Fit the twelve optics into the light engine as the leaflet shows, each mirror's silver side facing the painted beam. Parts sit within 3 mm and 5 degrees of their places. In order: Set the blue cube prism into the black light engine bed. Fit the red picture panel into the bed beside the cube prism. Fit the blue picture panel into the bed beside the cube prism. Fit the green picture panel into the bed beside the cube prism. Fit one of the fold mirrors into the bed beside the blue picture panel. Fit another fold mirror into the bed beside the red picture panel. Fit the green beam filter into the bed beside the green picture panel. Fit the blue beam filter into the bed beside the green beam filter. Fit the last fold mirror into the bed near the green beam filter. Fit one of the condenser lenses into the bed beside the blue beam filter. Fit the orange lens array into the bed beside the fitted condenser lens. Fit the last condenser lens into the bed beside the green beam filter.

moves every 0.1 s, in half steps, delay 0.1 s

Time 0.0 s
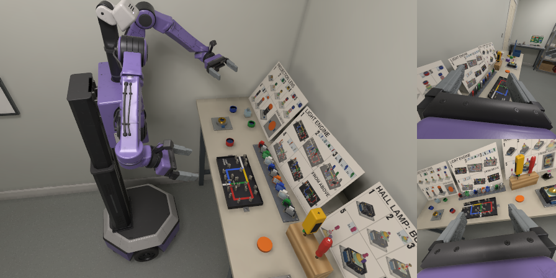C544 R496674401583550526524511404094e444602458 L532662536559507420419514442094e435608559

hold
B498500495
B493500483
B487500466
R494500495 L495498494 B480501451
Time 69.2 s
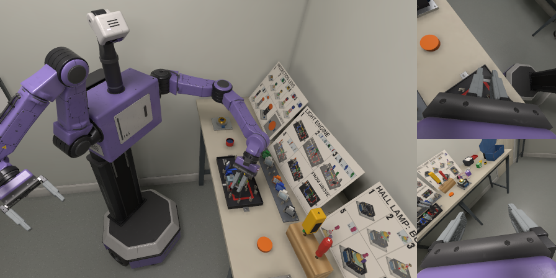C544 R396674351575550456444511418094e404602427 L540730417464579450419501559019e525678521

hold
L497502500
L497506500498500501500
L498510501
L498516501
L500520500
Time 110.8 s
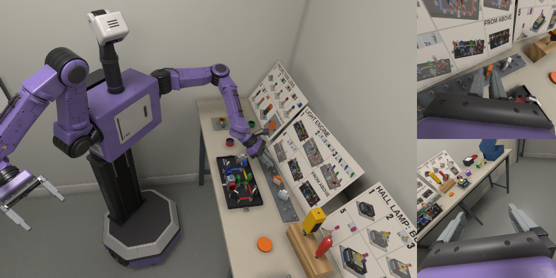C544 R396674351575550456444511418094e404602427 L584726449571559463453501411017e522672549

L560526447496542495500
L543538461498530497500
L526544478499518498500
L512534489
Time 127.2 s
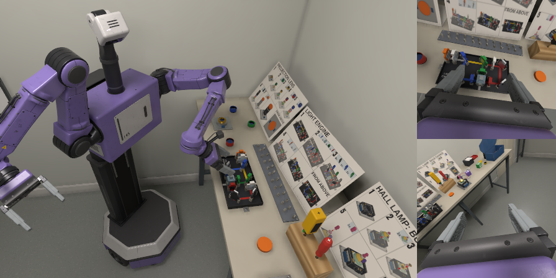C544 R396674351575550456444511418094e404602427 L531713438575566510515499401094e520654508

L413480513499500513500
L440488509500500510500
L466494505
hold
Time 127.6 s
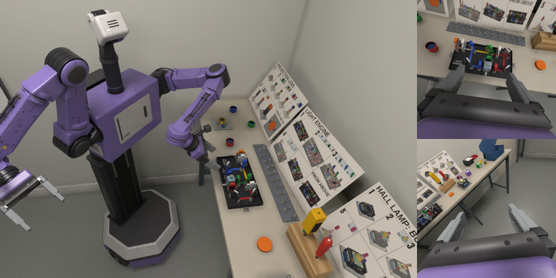C544 R396674351575550456444511418094e404602427 L518710441570571510514500401094e518650507

hold
hold
hold
hold
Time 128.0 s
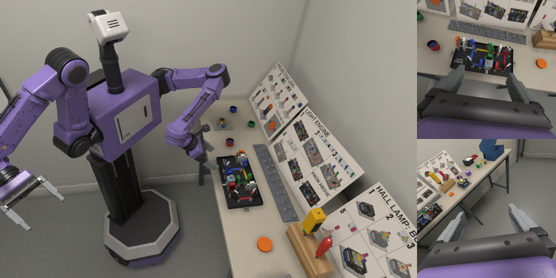C544 R396674351575550456444511418094e404602427 L517709441569571510515500401094e518650506

hold
hold
hold
hold
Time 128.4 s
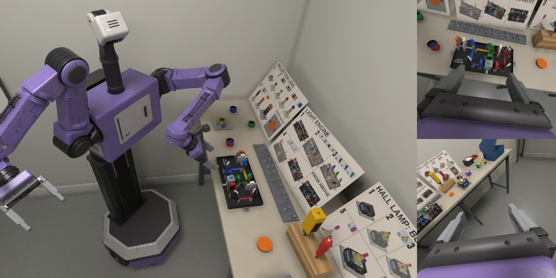C544 R396674351575550456444511418094e404602427 L517709441569571510515500401094e518650506

done
